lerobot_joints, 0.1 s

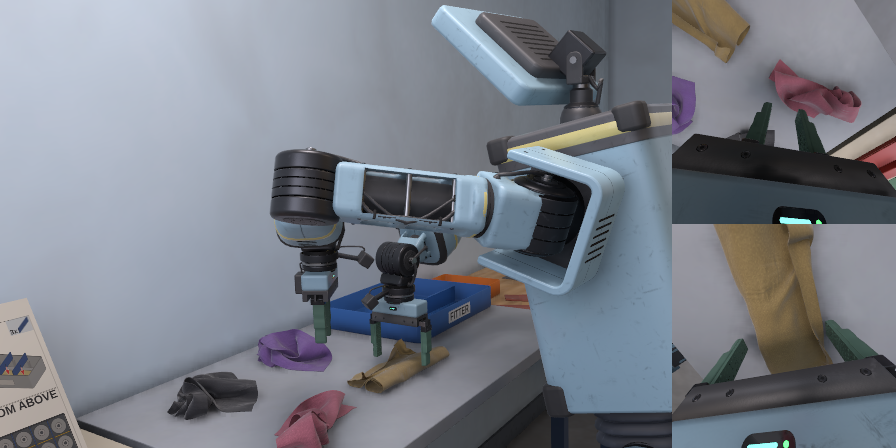R joints 97 11 -108 90 -96 71 -10, 428 -4 38, 0 0 -100, 100 1 0, 110. L joints 121 50 -117 112 -84 73 -93, 432 250 153, 1 -1 -100, -47 88 -1, 34. Torso joints 496. Base. Camera -379 1241 534, 61 -78 -14, -79 -61 -5
{"right_j1.pos": 97.4, "right_j2.pos": 10.9, "right_j3.pos": -107.6, "right_j4.pos": 89.9, "right_j5.pos": -95.5, "right_j6.pos": 71.3, "right_j7.pos": -9.8, "right_grip.pos": 100, "left_j1.pos": 120.6, "left_j2.pos": 49.6, "left_j3.pos": -117.2, "left_j4.pos": 111.9, "left_j5.pos": -84.2, "left_j6.pos": 72.7, "left_j7.pos": -93.2, "left_grip.pos": 31, "t1.pos": 495.7, "forward.pos": 0.0, "left.pos": 0.0, "turn_left.pos": 0.0}

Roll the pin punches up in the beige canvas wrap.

{"right_j1.pos": 97.8, "right_j2.pos": 11.4, "right_j3.pos": -107.5, "right_j4.pos": 91.4, "right_j5.pos": -95.6, "right_j6.pos": 71.5, "right_j7.pos": -8.8, "right_grip.pos": 91, "left_j1.pos": 120.6, "left_j2.pos": 49.6, "left_j3.pos": -117.2, "left_j4.pos": 111.9, "left_j5.pos": -84.2, "left_j6.pos": 72.8, "left_j7.pos": -93.2, "left_grip.pos": 31, "t1.pos": 495.6, "forward.pos": -0.2, "left.pos": -0.1, "turn_left.pos": 0.0}
